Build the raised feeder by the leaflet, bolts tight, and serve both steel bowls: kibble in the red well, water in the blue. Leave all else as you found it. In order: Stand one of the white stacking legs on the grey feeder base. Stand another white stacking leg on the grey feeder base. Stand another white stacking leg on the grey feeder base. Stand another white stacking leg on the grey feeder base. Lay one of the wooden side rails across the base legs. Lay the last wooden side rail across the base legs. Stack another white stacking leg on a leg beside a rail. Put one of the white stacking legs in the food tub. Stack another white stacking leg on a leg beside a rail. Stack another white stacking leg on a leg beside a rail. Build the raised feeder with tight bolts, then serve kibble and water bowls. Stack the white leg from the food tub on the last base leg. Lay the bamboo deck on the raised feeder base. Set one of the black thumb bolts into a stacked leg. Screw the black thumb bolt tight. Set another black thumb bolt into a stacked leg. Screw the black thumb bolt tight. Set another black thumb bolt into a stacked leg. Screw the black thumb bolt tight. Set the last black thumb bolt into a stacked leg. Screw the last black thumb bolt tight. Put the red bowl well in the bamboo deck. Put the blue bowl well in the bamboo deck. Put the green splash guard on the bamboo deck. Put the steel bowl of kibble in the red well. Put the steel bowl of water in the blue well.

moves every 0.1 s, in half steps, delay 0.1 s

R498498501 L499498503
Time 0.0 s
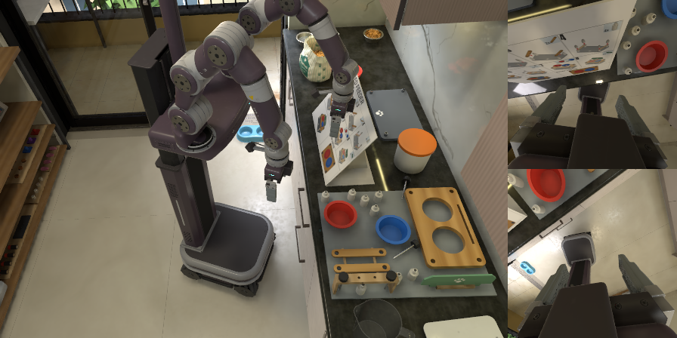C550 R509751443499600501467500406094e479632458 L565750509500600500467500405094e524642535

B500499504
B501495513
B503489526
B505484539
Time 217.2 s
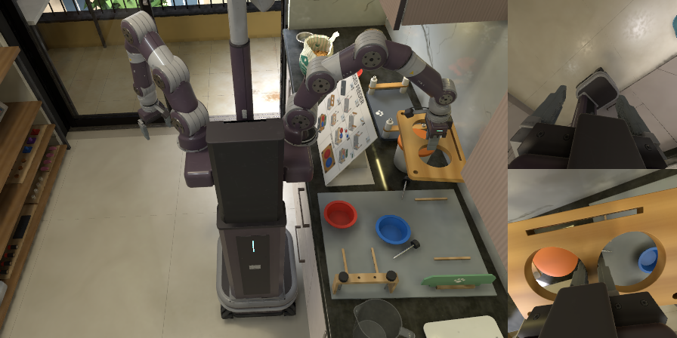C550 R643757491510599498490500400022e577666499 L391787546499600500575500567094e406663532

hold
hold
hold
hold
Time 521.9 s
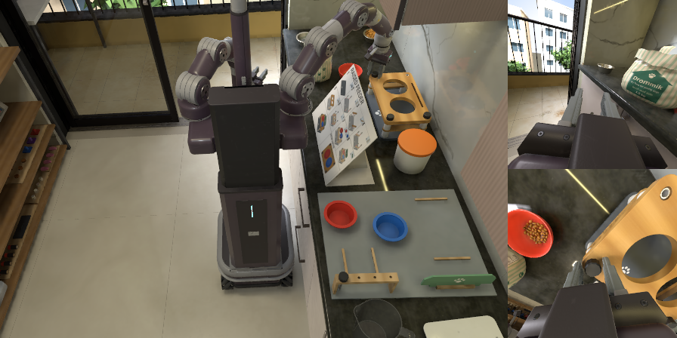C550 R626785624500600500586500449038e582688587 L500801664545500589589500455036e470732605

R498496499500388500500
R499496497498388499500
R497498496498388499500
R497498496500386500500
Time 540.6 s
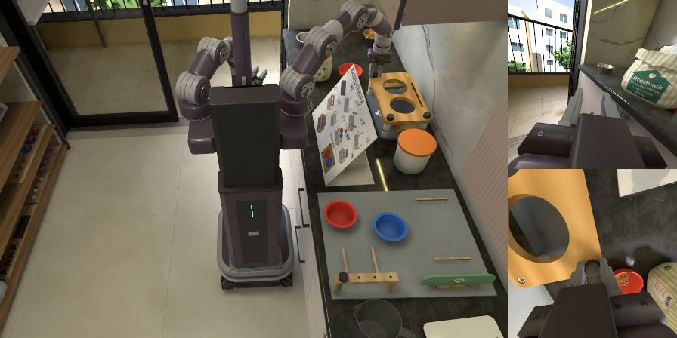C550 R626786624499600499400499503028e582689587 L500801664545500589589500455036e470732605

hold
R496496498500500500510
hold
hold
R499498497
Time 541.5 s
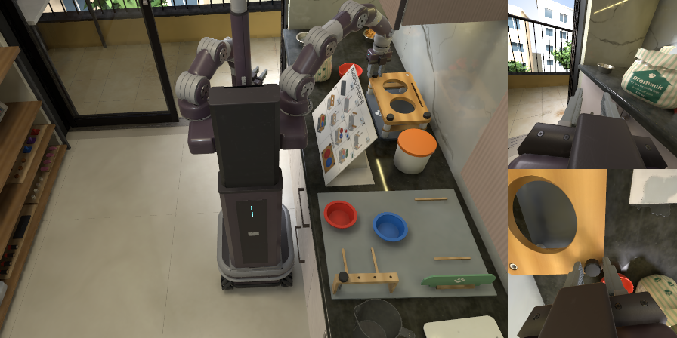C550 R626785624500600499404500472038e582689587 L500801664545500589589500455036e470732605

R496498498500386500500
R499498497500386500500
R499498497500386500500
R499498497498388499500
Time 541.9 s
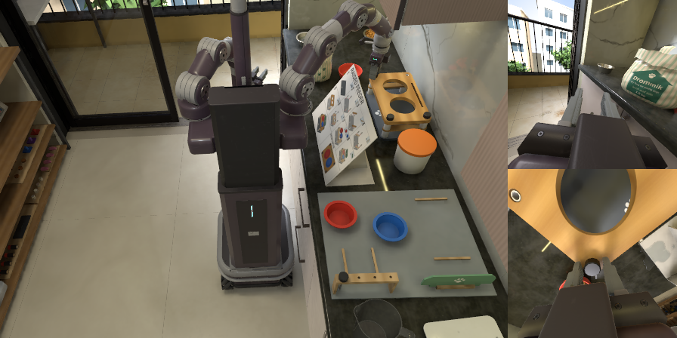C550 R626785624500600500456500410038e581689587 L500801664545500589589500455036e470732605

R496498498498388499500
R496496498497388501500
R498496499499386502500
R499498497500386500500
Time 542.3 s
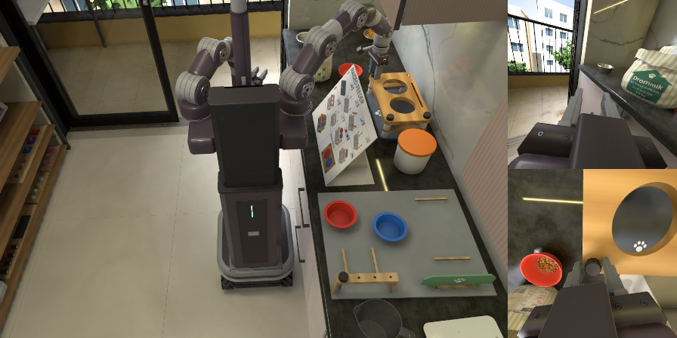C550 R626785624500600499537499407038e581689587 L500801664545500589589500455036e470732605

R499498497500388500500
R497498496498388499500
R496498498498388499500
R496498498500386500500
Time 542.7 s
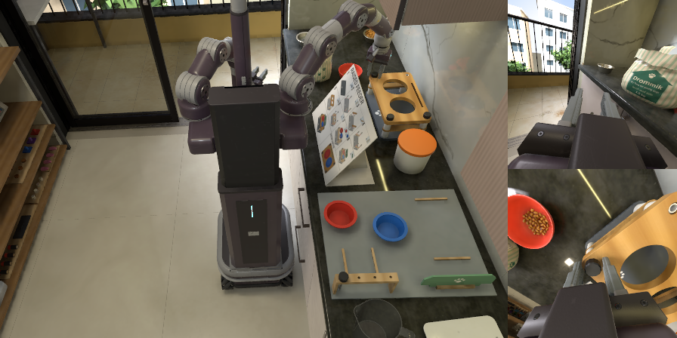C550 R626786624500600500593500464038e581689587 L500801664545500589589500455036e470732605

R499496497500386500500
R499496497498388499500
R498496499498388499500
R496498498500388500500
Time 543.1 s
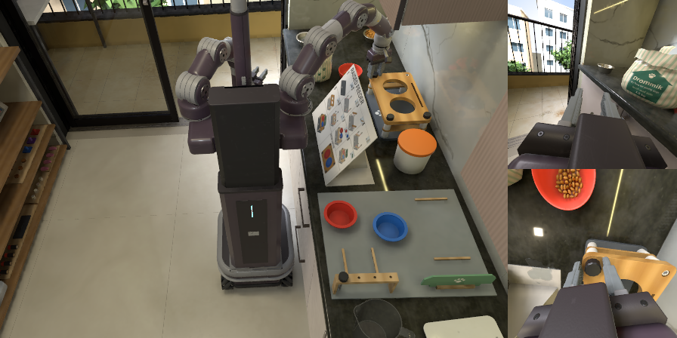C550 R626785624500600499589500545038e581689587 L500801664545500589589500455036e470732605

R497498496500388500500
R499498497500388500500
R499498497500408500500
R498498499500450500500
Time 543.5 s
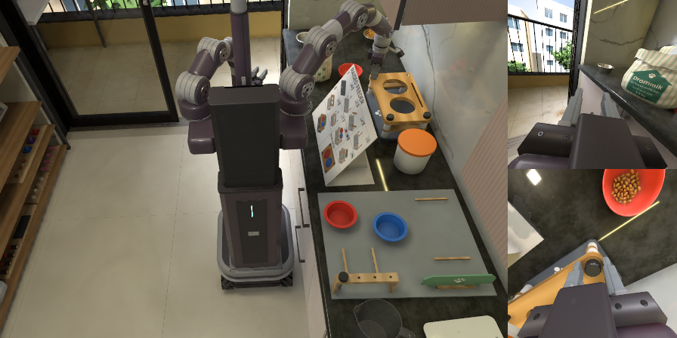C550 R626785624500600500529500596038e581689587 L500801664545500589589500455036e470732605

R496496498
hold
R497498496500502500462
R499498497
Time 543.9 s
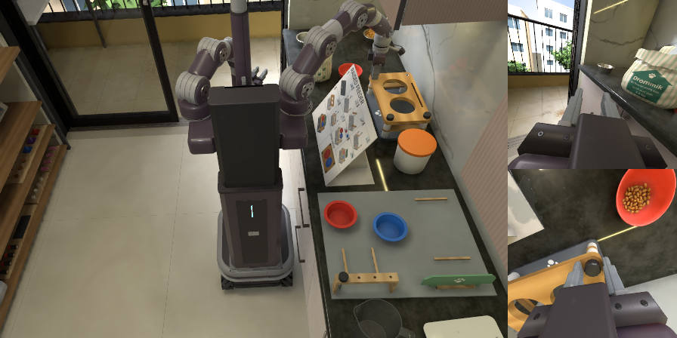C550 R626785624500600500516500599033e581689587 L500801664545500589589500455036e470732605

hold
hold
R499498497500520500500
R499498497500564500500
R499498497500598500500
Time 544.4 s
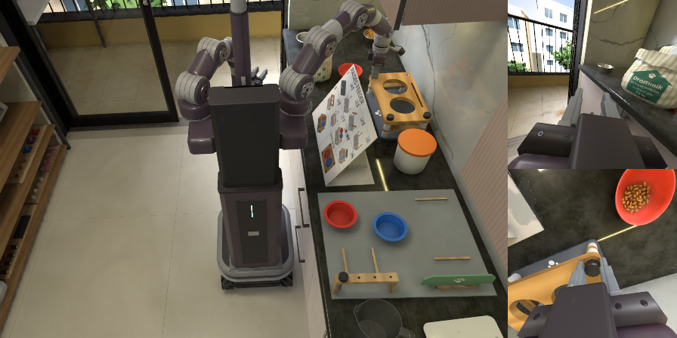C550 R626785624500600500522500598029e581689587 L500801664545500589589500455036e470732605

R499498497501612498500
R499498497501612498500
R497498496501612498500
R497498496501612498500
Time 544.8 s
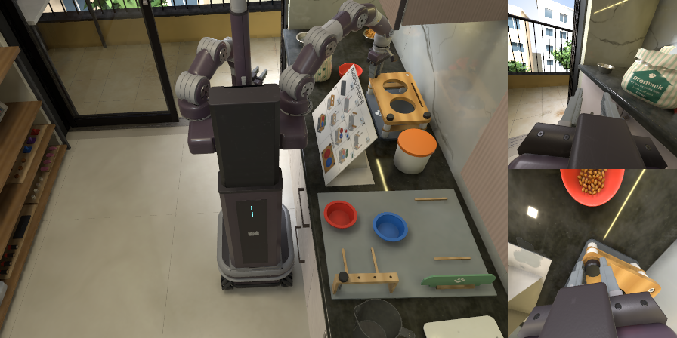C550 R626785624499600499583501555029e581689587 L500801664545500589589500455036e470732605

R497498496501614498500
R497498496501614498500
R495498496501612498500
R495498496501612498500
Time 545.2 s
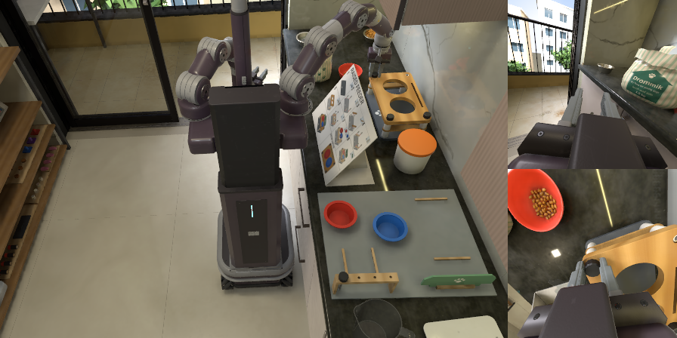C550 R626785624499600499597501476029e582689587 L500801664545500589589500455036e470732605

R495498496501614498500
R495498496501614498500
R495498497501612498500
R495498497501612498500
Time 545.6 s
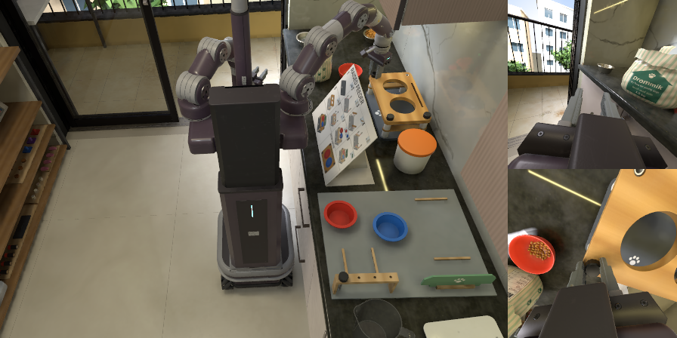C550 R626785624499600500548500412029e582689587 L500801664545500589589500455036e470732605

R495498497500612500500
R495498497500612500500
R494498499500614500500
R494498499501614498500
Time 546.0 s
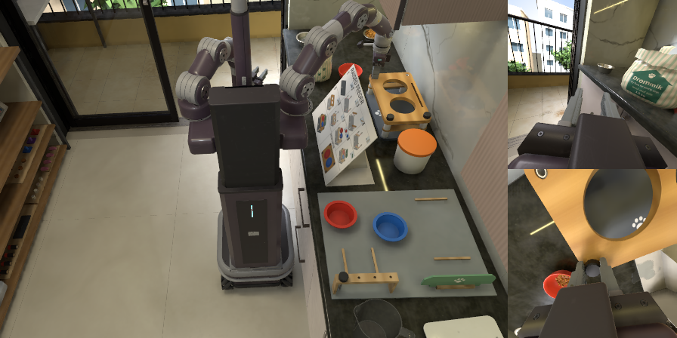C550 R626785624500600499468499405029e582689587 L500801664545500589589500455036e470732605

R494498499501612498500
R494498499503612499500
R496498500503614499500
R496498500503592499500
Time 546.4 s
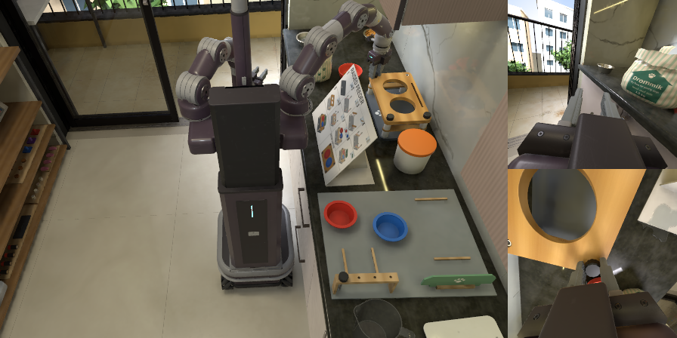C550 R626785624499600499408499460029e582689587 L500801664545500589589500455036e470732605

R496498500501548498500
R497498501501514498500
hold
hold
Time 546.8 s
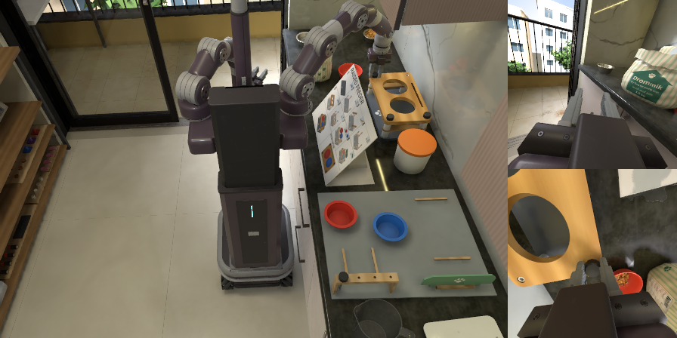C550 R626786624499600499400499502029e582689587 L500801664545500589589500455036e470732605

R498498499500500500500
hold
hold
hold
R499498497500500500500
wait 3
R498498499500500500510
hold
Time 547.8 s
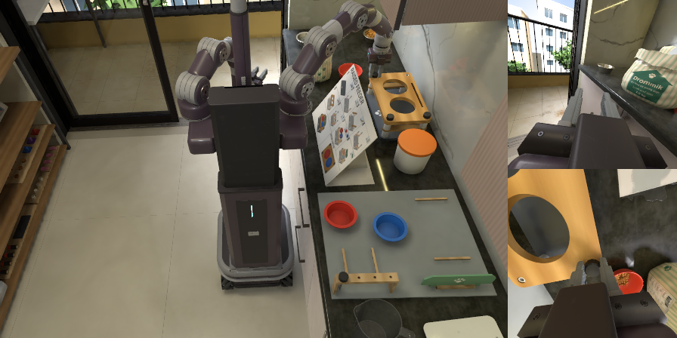C550 R626786624499600499400499502029e582690587 L500801664545500589589500455036e470732605

hold
hold
R497496496501492498500
R496496498501456498500
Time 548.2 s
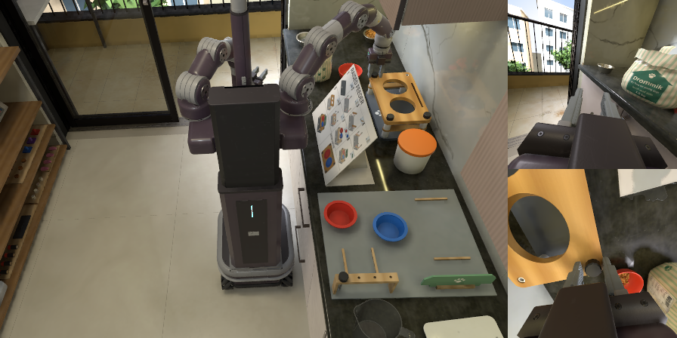C550 R626786624499600499400499502039e582690587 L500801664545500589589500455036e470732605

R496498500501418498500
R496498500500400500500
R498498499499396502500
R498498499499394502500
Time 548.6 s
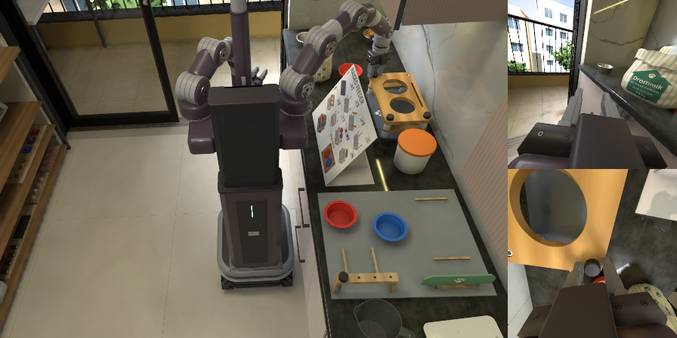C550 R626786624500600500411500455039e581689587 L500801664545500589589500455036e470732605

R497498496500396500500
R497496496500396500500
R499496497500396500500
R498498499500396500500
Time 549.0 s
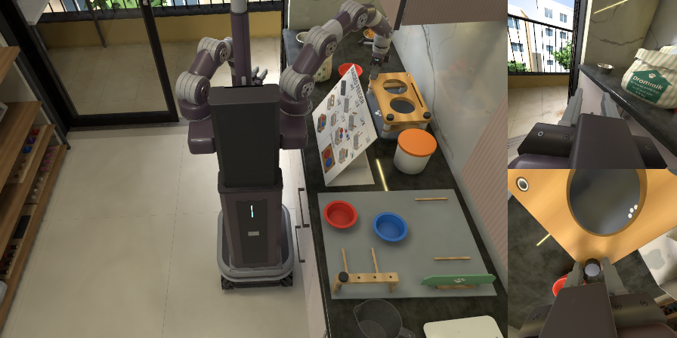C550 R626786624500600500468500405039e581689587 L500801664545500589589500455036e470732605

R498498499500396500500
R496498498498396499500
R497496496498396499500
R497496496500396500500
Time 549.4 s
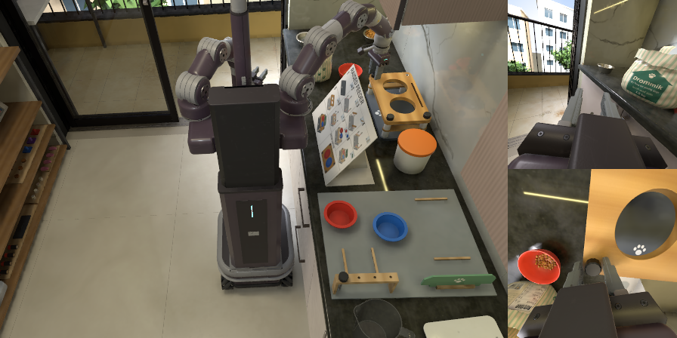C550 R626786624500600500542500409039e581689587 L500801664545500589589500455036e470732605

R499498497500396500500
R498498499498396499500
R498498499498396499500
R496498498500396500500
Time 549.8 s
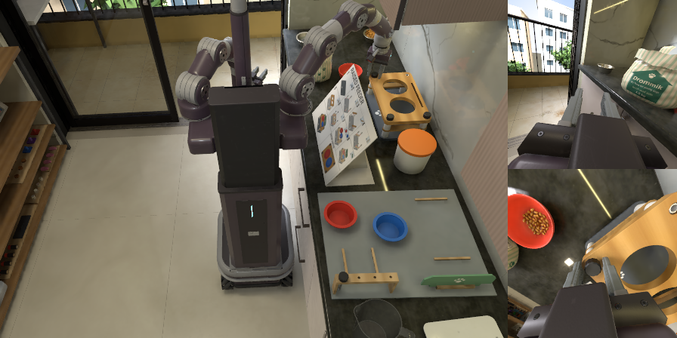C550 R626786624500600500593500464039e581689587 L500801664545500589589500455036e470732605

R497498496500396500500
R499496497498396499500
R499496497498404499500
R498498499500438500500
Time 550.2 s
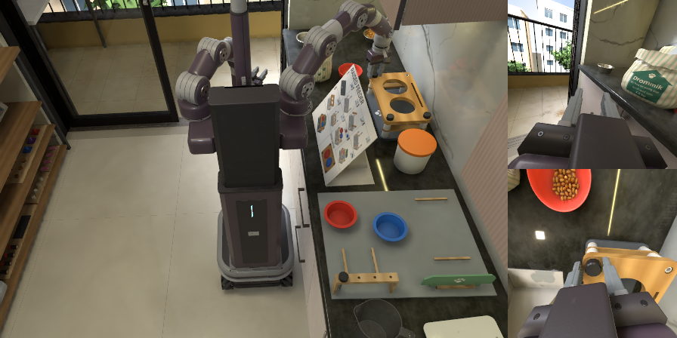C550 R626786624500600500592500539039e581689587 L500801664545500589589500455036e470732605

hold
hold
R497496496500500500462
hold
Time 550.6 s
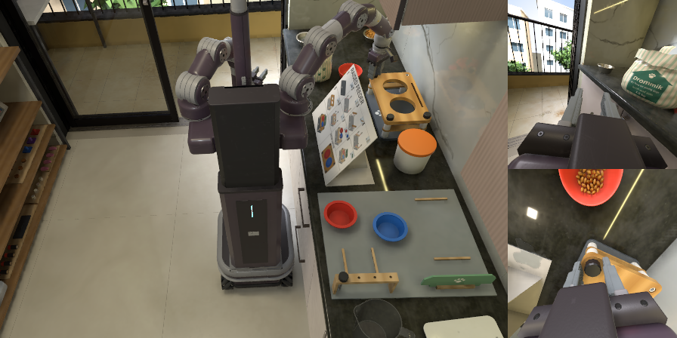C550 R626786624500600500578500562039e581689587 L500801664545500589589500455036e470732605

hold
hold
R497496496500508500500
R497496496500544500500
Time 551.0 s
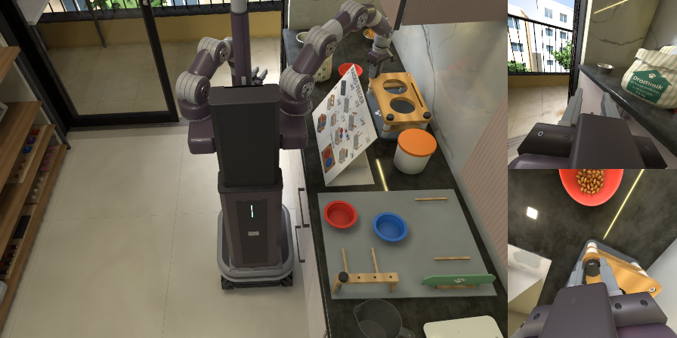C550 R626786624500600500578500562028e581689587 L500801664545500589589500455036e470732605

R497498496500582500500
R497498496500600500500
R497498496500604500500
R497498496500604500500
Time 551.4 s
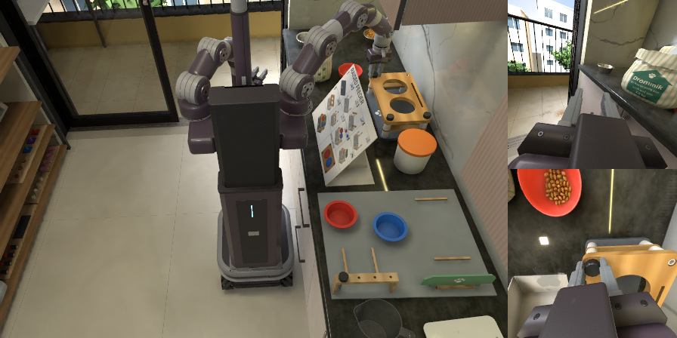C550 R626786624500600499600500509028e581689587 L500801664545500589589500455036e470732605

R497498496501604498500
R496498498501604498500
R496498498501604498500
R495498497501604498500
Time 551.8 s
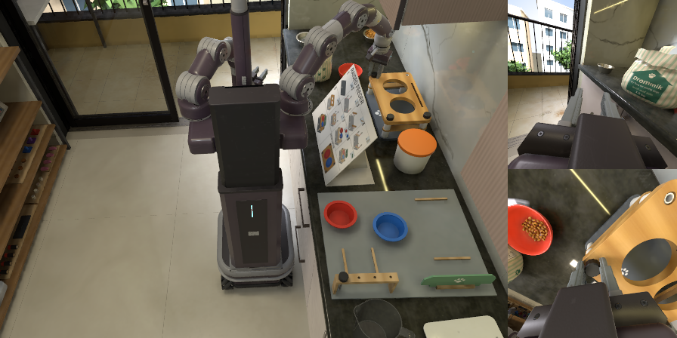C550 R626786624499600499578500437028e582689587 L500801664545500589589500455036e470732605

R495498497501604498500
R495498497501604498500
R495498497501604498500
R495498497501604498500
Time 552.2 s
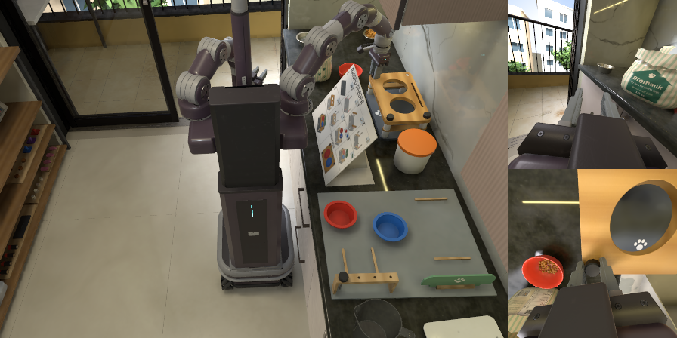C550 R626786624499600499513499401028e582689587 L500801664545500589589500455036e470732605

R495498497501604498500
R496498498503604499500
R496498500503600499500
R496496498500488500500
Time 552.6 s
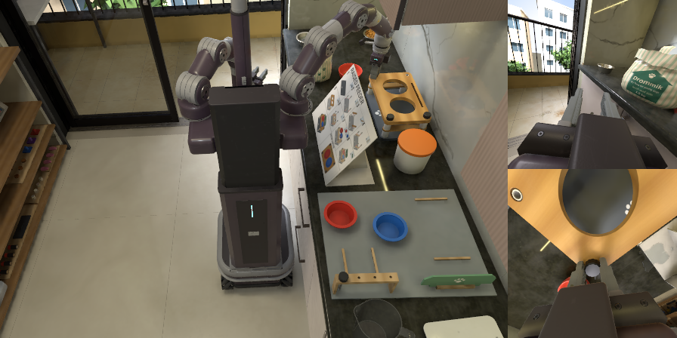C550 R626786624500600499442499419029e581689587 L500801664545500589589500455036e470732605

R499496497
hold
hold
hold
R499496497500524500500
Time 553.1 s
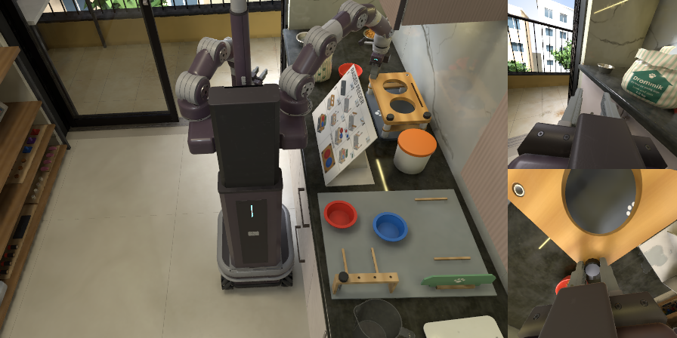C550 R626786624500600499453499412028e581689587 L500801664545500589589500455036e470732605

R499496497500548500500
R499496497500542500500
hold
hold
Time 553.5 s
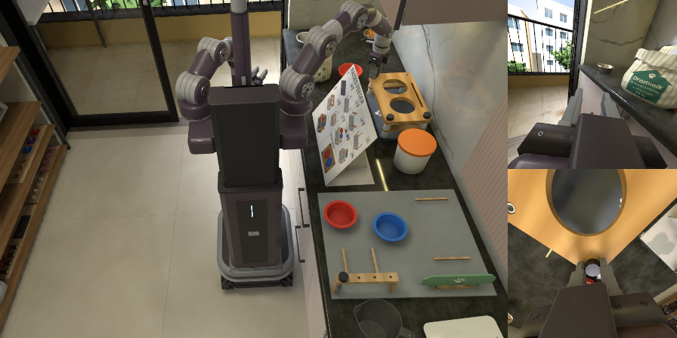C550 R626786624500600499436499423029e582690587 L500801664545500589589500455036e470732605

hold
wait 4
L498498499
L496500503498500504500
L494502513495500511500
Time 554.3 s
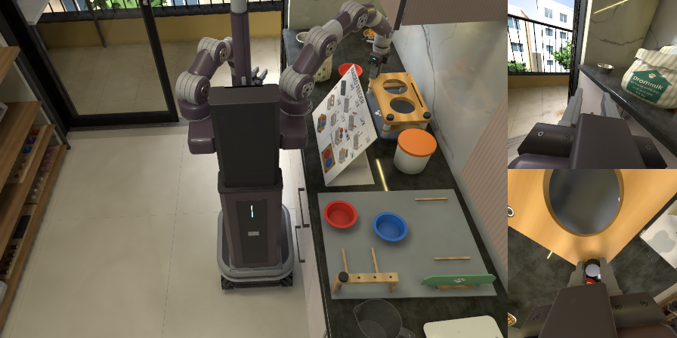C550 R626786624499600499435499424028e582690587 L500801664545500589589500455036e470732605

L491504523491500520500
L486508529486502529500
L479510534483504536500
L468510534477506542500
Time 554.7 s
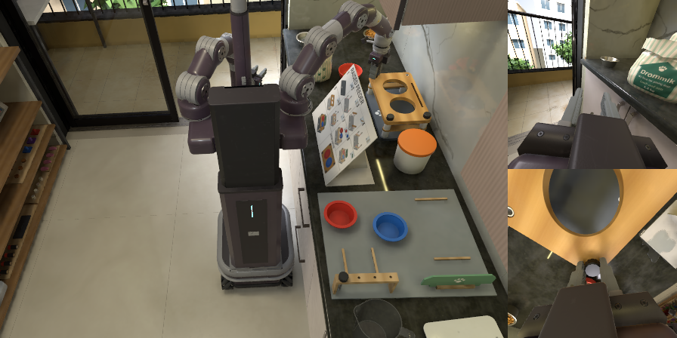C550 R626786624499600499435499424028e582690587 L498802669545512589588509454036e468727607

L457508530474508550500
L440504522472512558500
L417500511468514562500
L370492498460506561500
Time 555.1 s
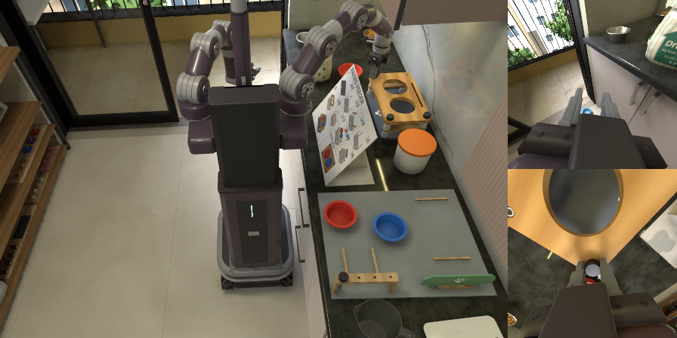C550 R626786624499600499434499424028e582690587 L490805676540542581578530445036e460713610

L289482477448480544500
L221474444442442519500
L202470399445412500500
L227470356450400489500
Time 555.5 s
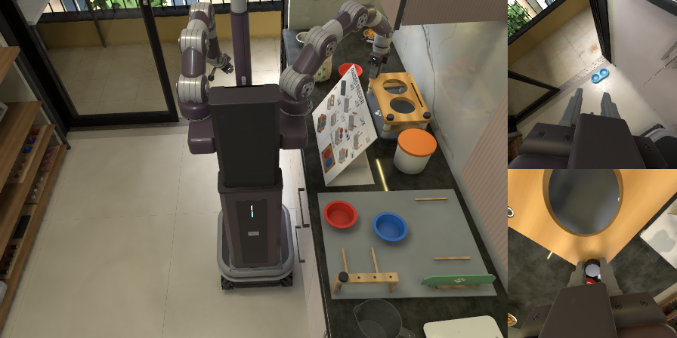C550 R626786624499600499434499425028e582690587 L449802671514577563576533444036e440693608

L272470322452400484500
L320468305456404481500
L369468302460410481500
L407468309466418479500
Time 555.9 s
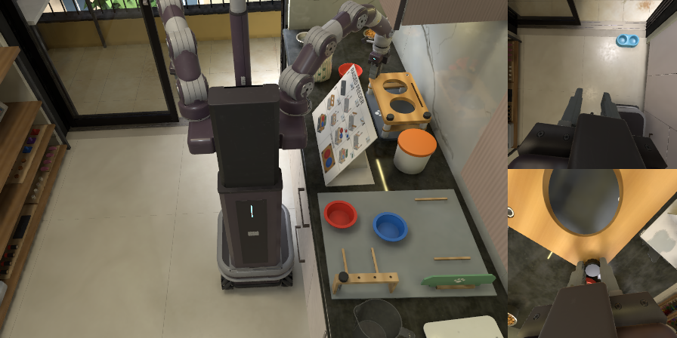C550 R626786624500600499434499425028e582690587 L401795635490594533599511500036e417676592

L437470326472426480500e465460410
L463472349478434481500e479468419
L488478377481446484500e492476438
L499484409484460488500e498482457
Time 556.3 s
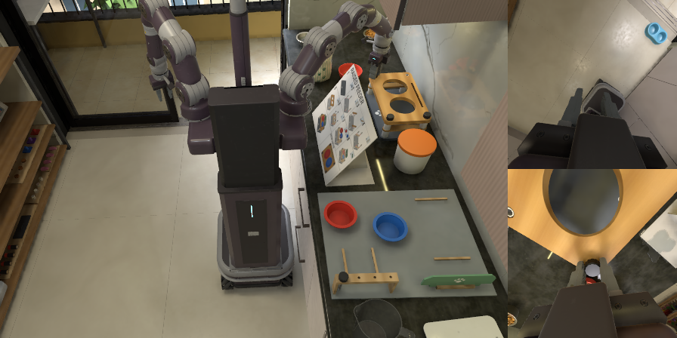C550 R626786624500600499434499425028e582690587 L389789600494599509587501549036e409667574

L504490440488472492500e499490475
L502496468494484495500e501494489
Le499498497
hold
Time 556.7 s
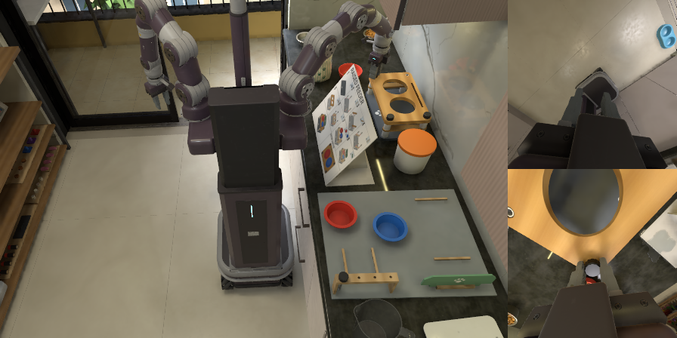C550 R626786624500600499434499425028e582690587 L390786586500600501575500566036e409664568

hold
hold
hold
L496500498
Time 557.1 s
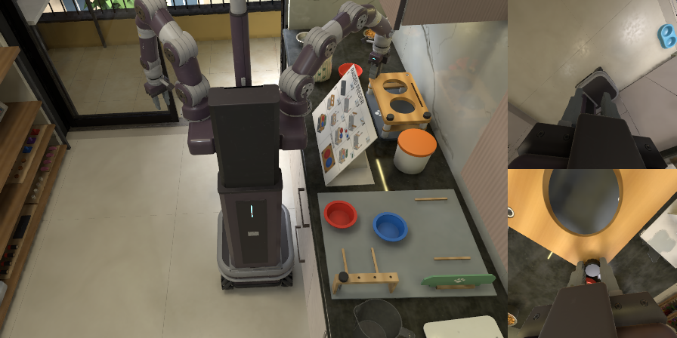C550 R626786624500600499434499425028e582690587 L390786586500600500574500567036e409664568

hold
hold
hold
R496496498500502500512
hold
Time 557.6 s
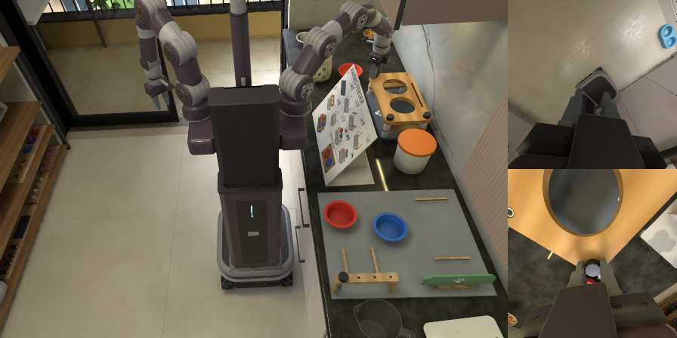C550 R626786624500600499434499425028e582690587 L390786586500600500574500567036e409664568

hold
R499498497
R499490497
R499468497
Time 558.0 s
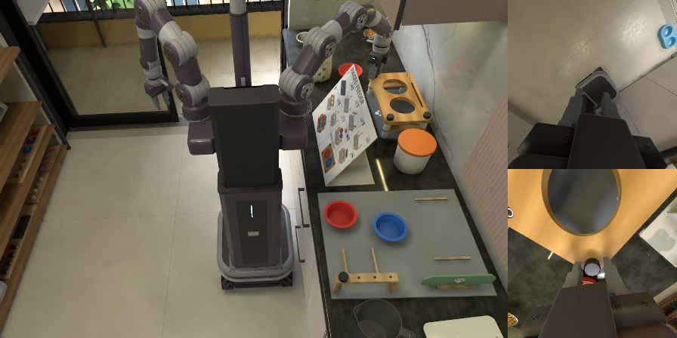C550 R626785624500600499434499425040e582690587 L390787586500600500574500567036e409664568

R492450498501496498506
R480446499499488497500
R472456498498476499500
R474472499496460498500
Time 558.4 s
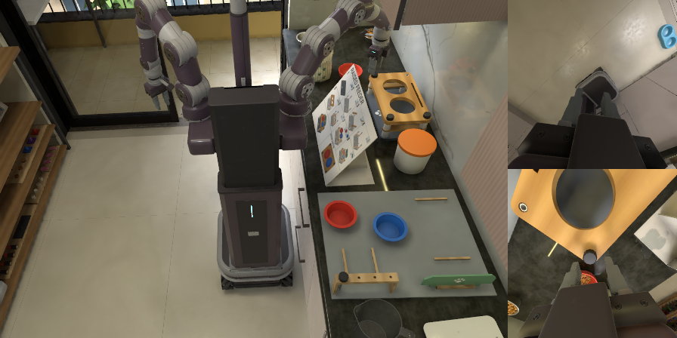C550 R624776624501600499438500421046e578685585 L390787586500600500574500567036e409664568

R476486500495448496500
R471492501496442494500
R464490501498440495500
R460490501498440495500
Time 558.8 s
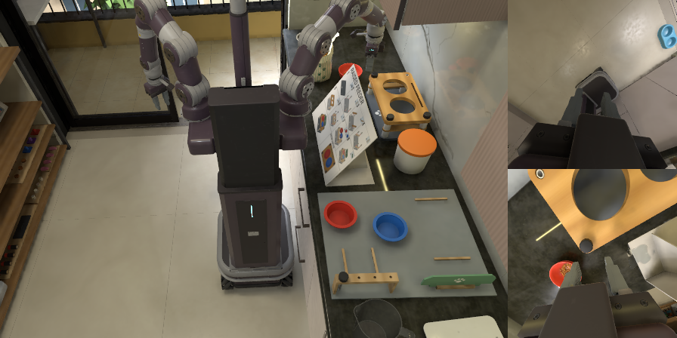C550 R618773624505600498472500404046e573680585 L390787586500600500574500567036e409664568

R460490501498440495500
R462490502500440496500
R462490502500440496500
R461490503501440494500
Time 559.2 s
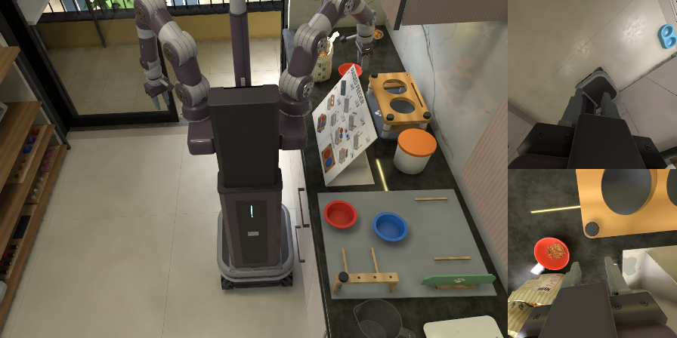C550 R610772625510600501517499401046e567674583 L390787586500600500574500567036e409664568

R461490503501440494500
R459490502502440496500
R459490502502440496500
R460490505504438495500
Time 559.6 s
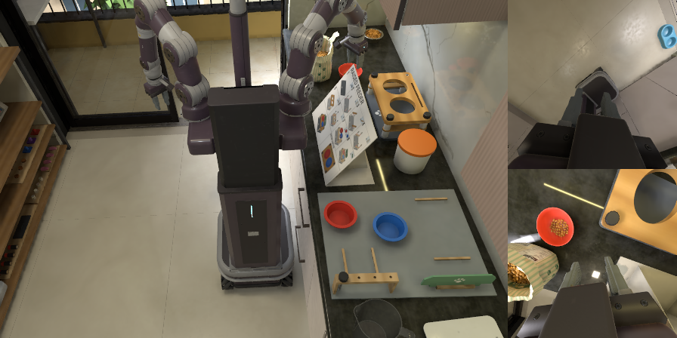C550 R601770626512599507558499418046e560670580 L390787586500600500574500567036e409664568

R460490505504438495500
R458490504504438497500
R459490502505438498500
R457492502504438500500
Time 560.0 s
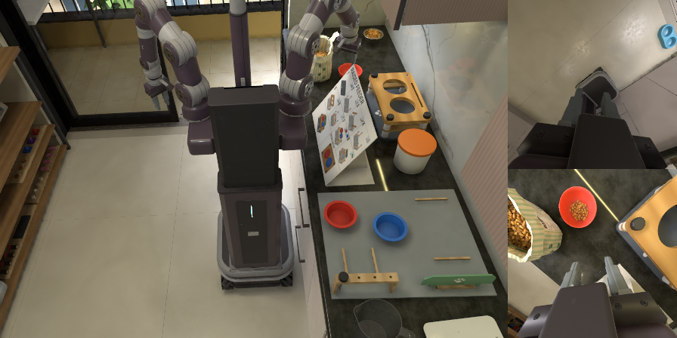C550 R592768627510598516588499453046e555666576 L390787586500600500574500567036e409664568

R456490503504438500500
R456490503504436500500
R457492502504436500500
R457492502506436501500
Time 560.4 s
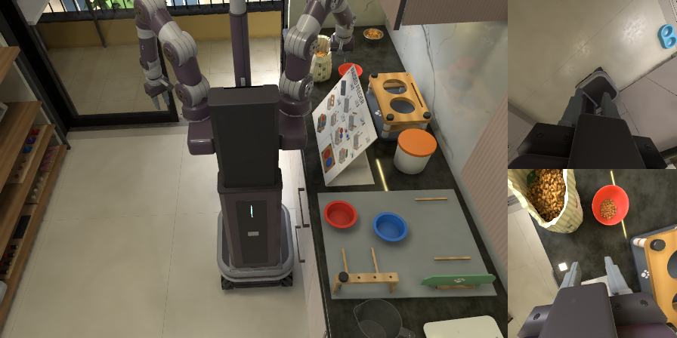C550 R583766628502598522600499497046e552664573 L390787586500600500574500567036e409664568

R456490503506436501500
R457492502505436503500
R458492500505436503500
R463494498505438504500
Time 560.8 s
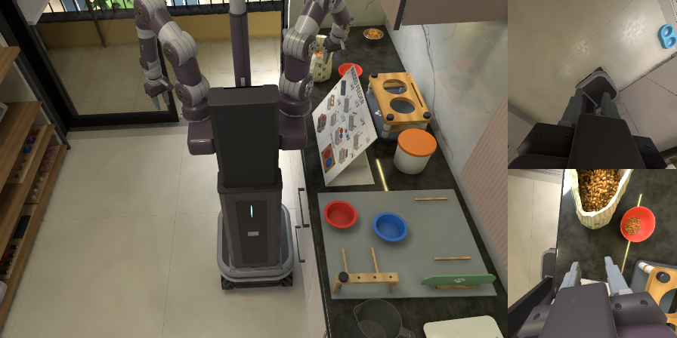C550 R574765628490596524591499542046e550663571 L390787586500600500574500567036e409664568

R466498497505438504500
R468500493505438504500
R469502492504438506500
R465504490502436505500
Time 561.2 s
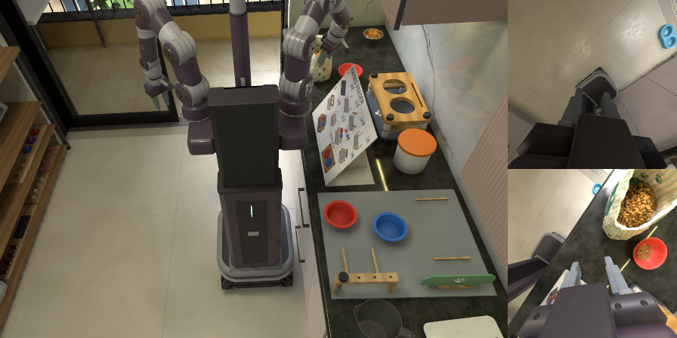C550 R567764628477595520563499578046e550664572 L390787586500600500574500567036e409664568

R459508485502434505500
R455516478502434505500
R453524473501434507500
R457530469499434506500e503512530
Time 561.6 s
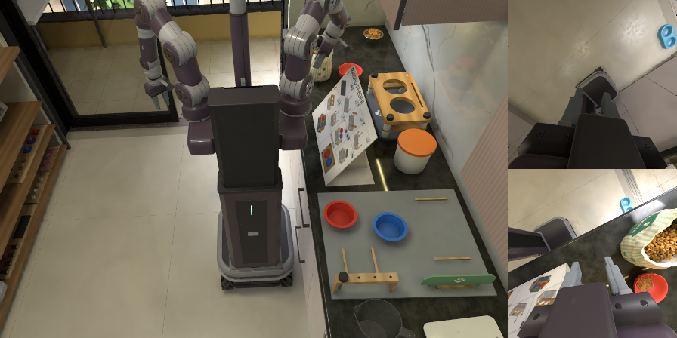C550 R558767624466594507519500598046e550666575 L390787586500600500574500567036e409664568

R463532467499434506500e506510534 Le503502499
R468536465498436508500
R473538465497438507500
R475536464497438505500
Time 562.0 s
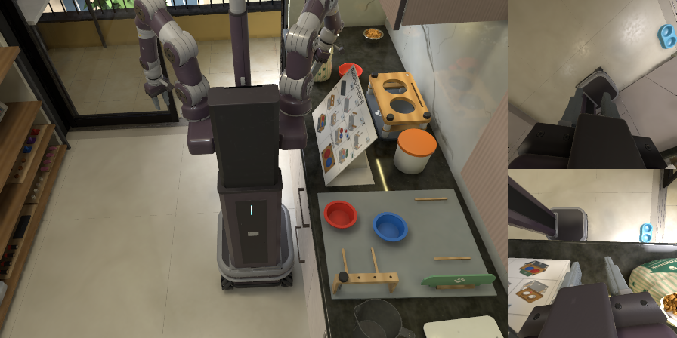C550 R550775617462592489471500596046e551669582 L390787586500600500574500567036e409665567

R478534467497444505500
R483524474498456504500
R488514483499472502500
R495506491
